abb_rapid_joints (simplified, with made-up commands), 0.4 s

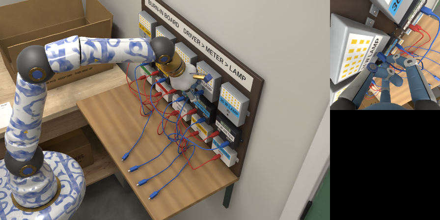R joints 6 12 -10 87 13 50 159, 612 -107 266, 54 -1 -84, -84 0 -54, 18, tips 0 27 99, 8 8 144, -9 8 143. Torso joints 527. Base. Camera 25 -831 1053, 40 61 -68, 85 -53 2
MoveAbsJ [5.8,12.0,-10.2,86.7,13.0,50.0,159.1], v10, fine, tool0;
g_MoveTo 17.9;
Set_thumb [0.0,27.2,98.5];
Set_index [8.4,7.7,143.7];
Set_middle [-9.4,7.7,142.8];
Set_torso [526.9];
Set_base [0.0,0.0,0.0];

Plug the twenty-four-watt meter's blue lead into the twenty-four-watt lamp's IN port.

MoveAbsJ [5.7,12.4,-10.1,86.5,13.2,49.5,159.0], v10, fine, tool0;
g_MoveTo 26.3;
Set_thumb [0.0,28.5,101.9];
Set_index [14.3,11.5,142.6];
Set_middle [-15.6,11.6,142.0];
Set_base [0.1,0.0,0.0];
